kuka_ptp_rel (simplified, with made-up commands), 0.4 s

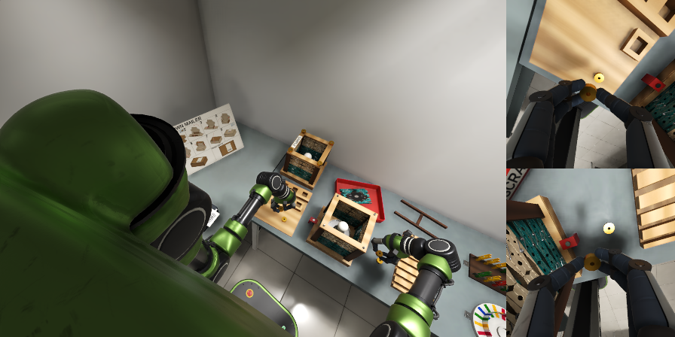R joints 8 18 68 43 -89 87, 577 -209 115, -1 5 -100, -11 -99 -5, 15, tips 0 -16 145, 12 15 146, -12 17 146. L joints 7 -5 98 36 -74 114, 471 206 119, 0 0 -100, 58 -81 1, 13, tips 0 15 144, 12 -16 146, -12 -16 146. Torso joints 798. Base. Camera 88 47 993, 44 38 -82, 66 -76 0

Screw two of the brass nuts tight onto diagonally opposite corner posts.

R: PTP_REL {A1 -3.44, A2 7.75, A3 0.80, A4 0.21, A5 -10.35, A6 0.78}
R: GRIP(0.2)
R: SET_thumb({thumb_x 0.0, thumb_y -3.6, thumb_z 2.7})
R: SET_index({index_x 0.0, index_y 3.7, index_z 1.8})
R: SET_middle({middle_x 0.0, middle_y 3.0, middle_z 2.0})
L: PTP_REL {A1 -9.94, A2 2.69, A3 8.07, A4 -2.46, A5 -5.97, A6 10.02}
L: GRIP(0.4)
